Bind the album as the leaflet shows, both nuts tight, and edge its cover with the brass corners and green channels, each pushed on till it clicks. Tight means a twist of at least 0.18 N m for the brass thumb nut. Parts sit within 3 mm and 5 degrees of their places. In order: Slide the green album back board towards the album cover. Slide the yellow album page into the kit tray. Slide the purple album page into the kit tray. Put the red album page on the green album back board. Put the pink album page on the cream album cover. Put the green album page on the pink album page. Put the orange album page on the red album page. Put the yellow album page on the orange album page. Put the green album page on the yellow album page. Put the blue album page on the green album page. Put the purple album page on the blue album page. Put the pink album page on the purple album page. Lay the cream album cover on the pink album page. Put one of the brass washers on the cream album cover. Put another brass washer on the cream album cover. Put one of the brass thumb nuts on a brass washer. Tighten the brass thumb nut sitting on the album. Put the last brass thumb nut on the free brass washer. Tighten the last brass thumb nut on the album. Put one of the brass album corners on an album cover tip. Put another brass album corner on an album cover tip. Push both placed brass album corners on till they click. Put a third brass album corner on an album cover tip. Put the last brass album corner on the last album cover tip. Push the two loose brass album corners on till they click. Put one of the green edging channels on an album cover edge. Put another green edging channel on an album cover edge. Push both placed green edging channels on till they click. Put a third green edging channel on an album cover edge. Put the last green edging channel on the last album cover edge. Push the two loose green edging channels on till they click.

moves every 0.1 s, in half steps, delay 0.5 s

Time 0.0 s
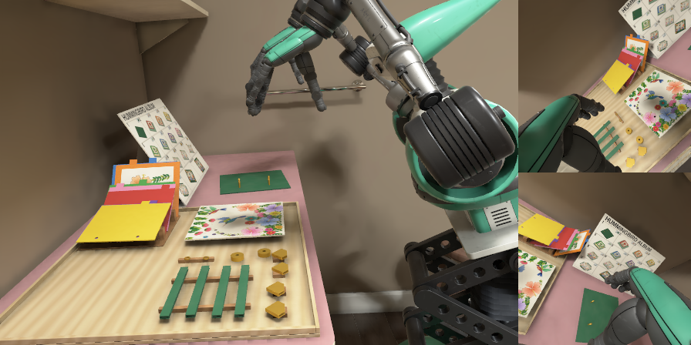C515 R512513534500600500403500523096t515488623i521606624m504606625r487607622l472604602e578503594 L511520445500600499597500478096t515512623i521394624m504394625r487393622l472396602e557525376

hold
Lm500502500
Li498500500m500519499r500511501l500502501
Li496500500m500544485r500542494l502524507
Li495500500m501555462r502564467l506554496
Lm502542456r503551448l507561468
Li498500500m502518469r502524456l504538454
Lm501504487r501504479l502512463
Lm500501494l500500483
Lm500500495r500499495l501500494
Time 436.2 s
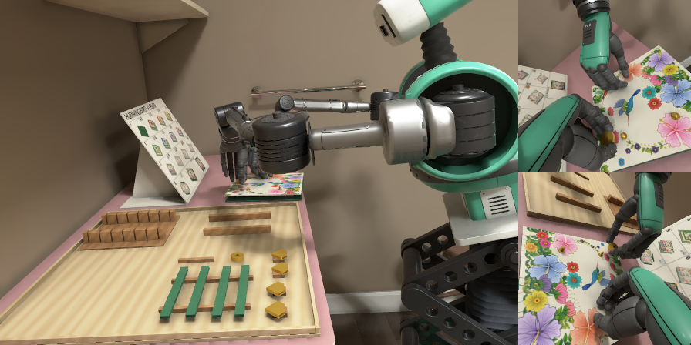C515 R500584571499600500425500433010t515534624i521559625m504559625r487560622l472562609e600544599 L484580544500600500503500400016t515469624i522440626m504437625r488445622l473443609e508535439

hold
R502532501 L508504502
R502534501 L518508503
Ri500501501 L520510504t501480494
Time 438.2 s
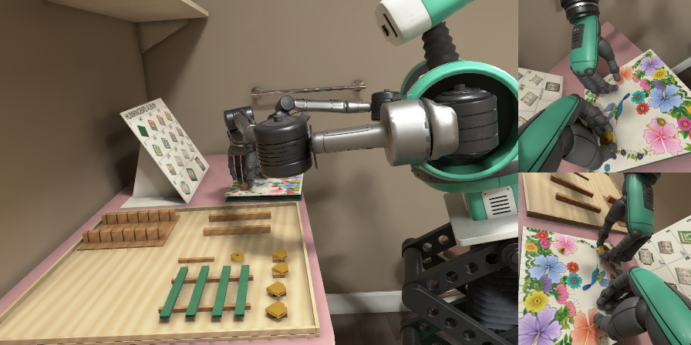C515 R500584570499600500425499434010t515534624i521559625m504559625r487560622l472562609e600544599 L490583544500600501504501400016t516470625i521440626m504438624r488445622l473443609e508537438

L493508502
L491506501
L491508501
L491508501
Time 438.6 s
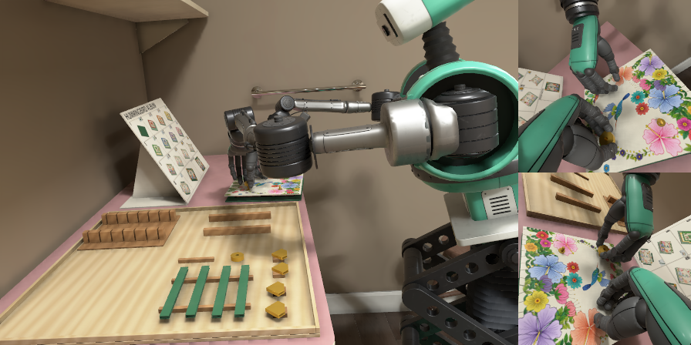C515 R501584570499600500425499434010t515534624i521559625m504559625r487560622l472562609e600544599 L490583544500600501504501400016t516470625i521440626m504438624r488445622l473443609e508537437

hold
L494510500
Rt500500501 L496510499
Ri500503501
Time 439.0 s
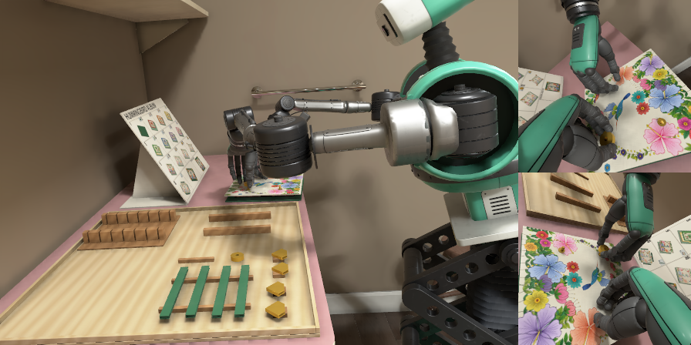C515 R500584571499600500425499434010t515535624i521560625m504559625r487560622l472562609e600544599 L489583544500600501504501400016t515470624i521440626m505437625r488445622l473443609e508537438

L497510501t503480494m500507497
R500536500 L497510503
Rt500499500
Rt500498500 L494510505
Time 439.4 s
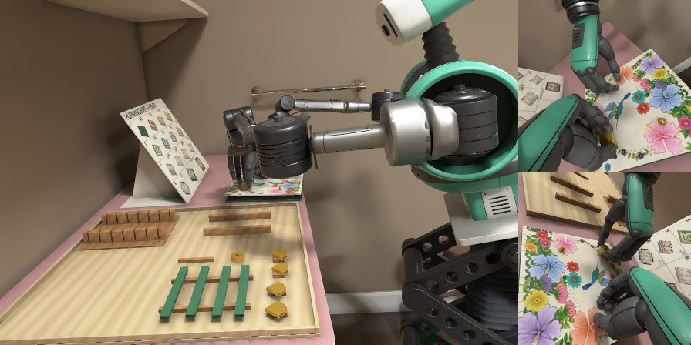C515 R500584571499600500425499434010t515535624i521560625m504559625r487560622l472562609e600544599 L489583544500600501504501400016t515470624i521440626m505437625r488445622l473443609e508537437

L492510504
hold
Rt500499500 L492512500
Ri500503502
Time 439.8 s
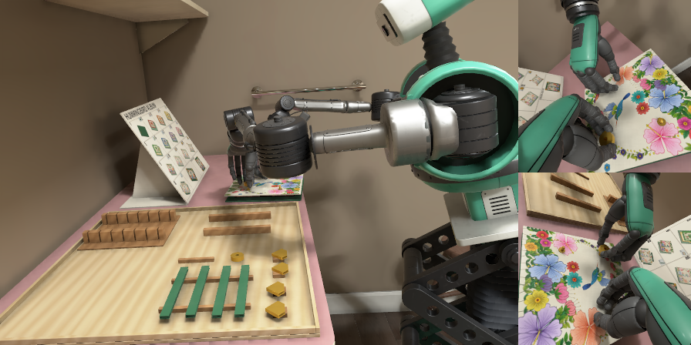C515 R501584571499600501425500434009t515535625i521560625m504559625r487560622l472562609e600544599 L489583544500600501504501400016t515470624i521440626m505437625r488445622l473443609e508537437

R502538501 L494512498498500499500
Ri500504502
L496512499
Ri500506501 L497512501
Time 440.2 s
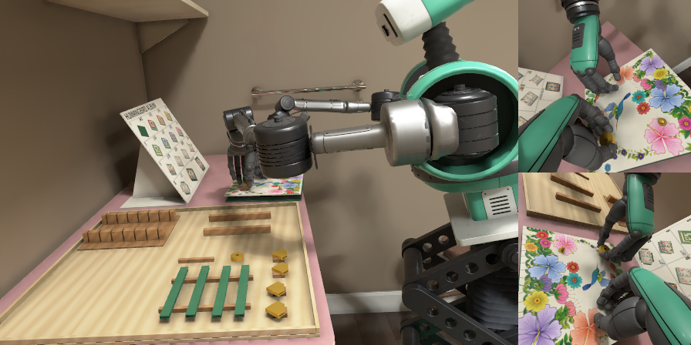C515 R500584571499600501425499434010t515534624i521559625m504559625r487560622l472562609e599544599 L489583544500600501504501400016t515470625i521441626m505438625r488445622l473443609e508537438

Rt500501500
L495512503
R501538503i501506502 L494512505
Rt501501501 L492514504
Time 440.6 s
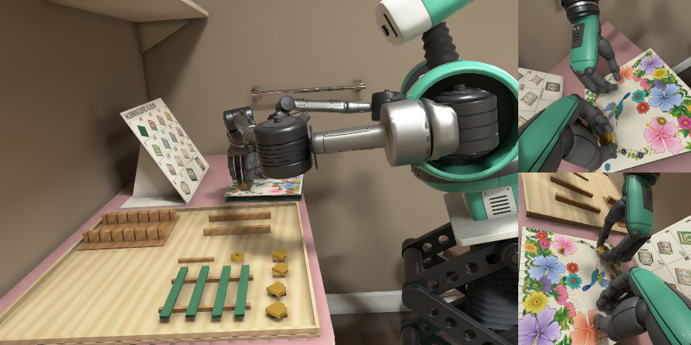C515 R500584570498600500425499434010t515533624i521558625m504559625r487560622l472562609e600544599 L489583544500600501504501400016t515470625i521441626m505437625r488445622l473443609e508537437

hold
L491514501
L492514500
Ri501506501 L494514498
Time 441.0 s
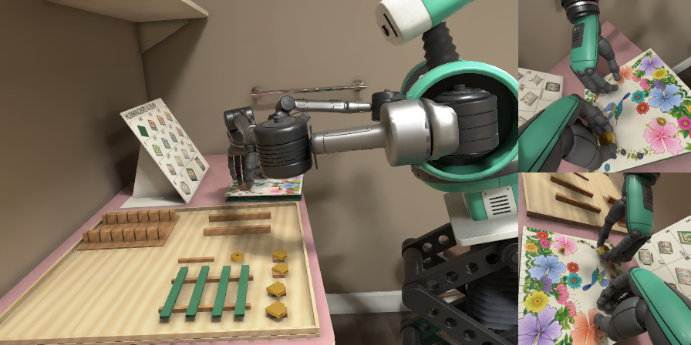C515 R500584570498600500425499434010t515534624i521559625m504559625r487560622l472562609e600544599 L489583544500600501504501400016t515470625i521441626m505438624r488445622l473443609e508537438

L494516500
L495518503
hold
R500538500499498496500t500499500
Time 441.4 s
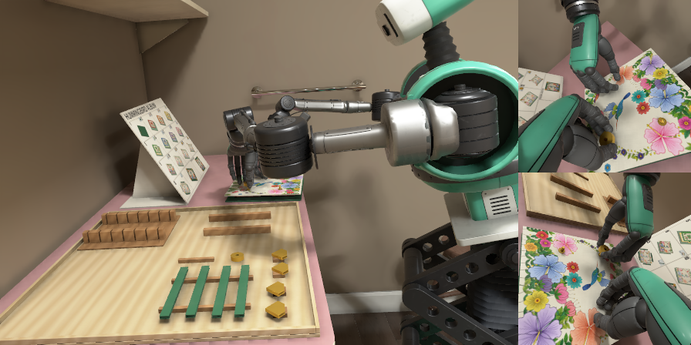C515 R501584571498600500425499434009t515535625i521559626m504559625r487560622l472562609e600544599 L489583544500600501504501400016t515470625i521441626m505438624r488445622l473443609e508537438

Rt500498500
Lt503479493m500505499
Ri500505502 L494516500
Rt500499501i500505502 L494514500
